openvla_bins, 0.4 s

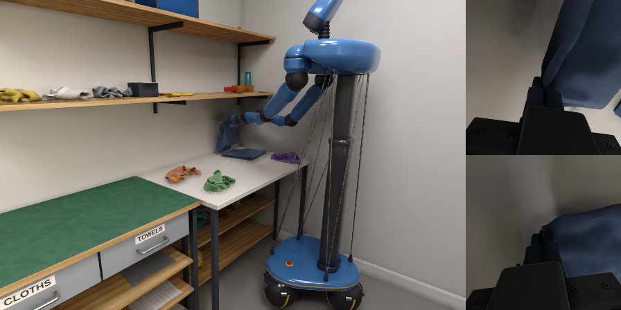R 43 -290 2375, -80 18 58, 31 94 14, 7. L -56 -245 2197, -70 16 70, 41 89 21, 8. Base. Camera 1383, 1 -97 -25

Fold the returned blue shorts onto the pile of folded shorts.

140 149 127 123 131 121 12 141 149 127 123 129 123 11 128 128 128
